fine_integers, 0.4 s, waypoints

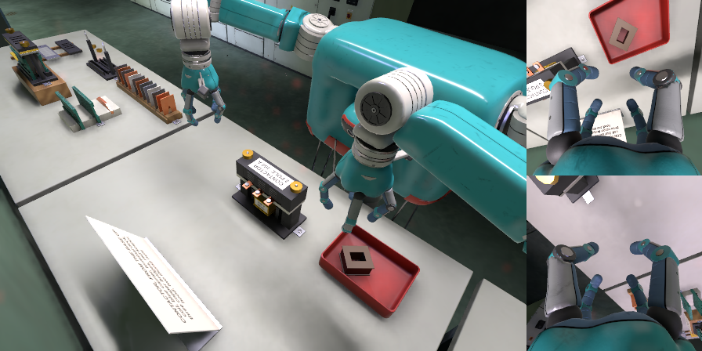R 404 -273 199, -1 -1 -100, 38 -93 0, 60, tips 0 -37 123, 37 0 123, 0 37 123, -36 0 123. L 348 142 199, 0 0 -100, -52 85 0, 60, tips 0 37 123, 36 0 123, 0 -36 123, -37 0 124. Base. Camera 670 288 588, -45 -55 -70, -79 61 3
40361,-27289,19928,30776,6012,-154,5968,0,-3654,12303,3675,0,12306,0,3654,12281,-3602,0,12263,34804,14176,19923,-8493,30225,35,5961,0,3659,12291,3630,0,12282,0,-3642,12321,-3695,0,12351,0,0,0

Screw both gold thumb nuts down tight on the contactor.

done
